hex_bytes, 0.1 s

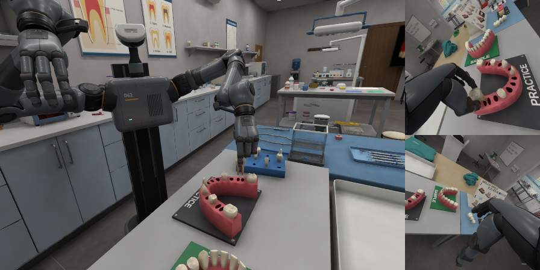R -300 45 413, 0 100 0, 49 0 -87, 96, tips 17 -13 122, 29 106 123, 6 107 125, -18 107 121. L 110 278 540, 0 100 -2, 1 2 100, 14, tips 16 -25 123, 25 -66 125, 6 -45 64, -14 -42 57. Base. Camera 410, -2 33 94, 100 5 0

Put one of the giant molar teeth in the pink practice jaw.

80080080080080080000080080080080080080080080080080080080080380084F7F480E7ECFF2800800800800800800800800800800800800800800800
